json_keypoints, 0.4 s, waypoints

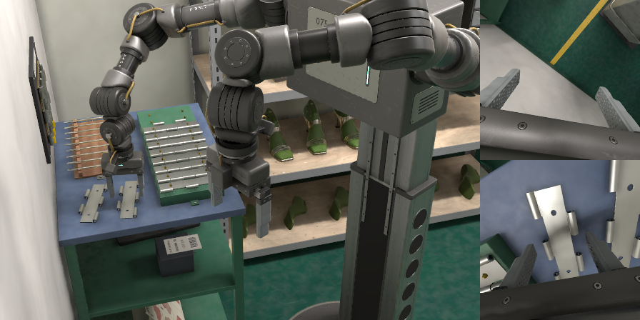R 450 -482 39, 0 0 -100, 79 -61 0, 71. L 600 186 414, 0 0 -100, 0 100 0, 110. Base. Camera 1184 882 1105, -54 -64 -54, -75 66 -2
{"right": {"points": [449.9, -482.3, 158.5, 413.2, -454.5, 38.6, 485.9, -510.1, 38.4]}, "left": {"points": [600.4, 185.4, 534.2, 600.2, 250.5, 414.3, 600.3, 120.5, 414.2]}, "base": [0.0, 0.0, 0.000]}

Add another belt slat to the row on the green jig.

{"right": {"points": [449.8, -481.9, 136.3, 413.2, -454.2, 16.3, 485.9, -509.7, 16.2]}, "left": {"points": [600.5, 185.1, 534.2, 600.4, 250.2, 414.3, 600.4, 120.2, 414.2]}}
